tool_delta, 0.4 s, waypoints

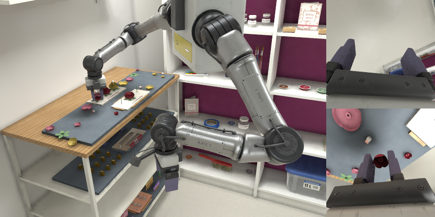R -354 635 1431, -1 100 0, 95 1 33, 29. L -12 630 781, 0 100 0, -27 0 96, 94. Base. Camera 742, -2 45 89, 100 4 0

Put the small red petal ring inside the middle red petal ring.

R572644496499500471499 L500500500500500500500 B500500500
